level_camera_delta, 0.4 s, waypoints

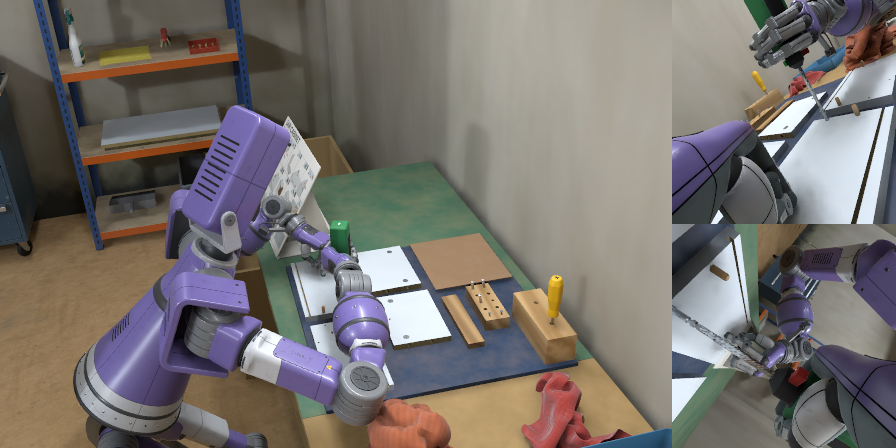R -25 984 1615, 46 8 89, -89 4 46, 0, tips 14 44 120, 19 56 120, 3 48 121, -12 53 119. L -101 1121 1731, 24 94 -25, -80 34 49, 0, tips 21 -43 81, 18 -42 122, 6 -44 74, -10 -40 66. Base. Camera 1999, -3 49 87, 100 6 0

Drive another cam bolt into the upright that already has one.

R508472500501503501500t508536476i500485495m502493497r501497499 L502503502500500501500t500499500i498499500m500500500r500500500 B500500500
